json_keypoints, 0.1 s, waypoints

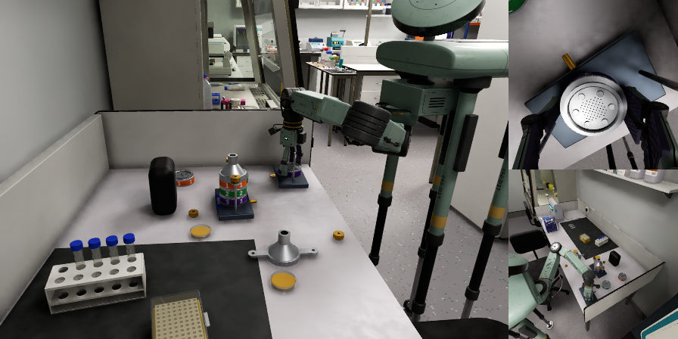R 524 -131 841, 0 0 -100, -71 -71 0, 79. Base. Camera 957 966 1312, -25 -89 -38, -97 26 1
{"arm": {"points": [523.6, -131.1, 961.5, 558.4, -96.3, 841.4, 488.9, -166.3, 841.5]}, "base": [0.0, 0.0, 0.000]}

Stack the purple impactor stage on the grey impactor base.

{"arm": {"points": [523.2, -131.1, 961.2, 561.6, -92.4, 841.2, 485.5, -170.2, 841.2]}, "base": [0.5, 0.7, 0.001]}
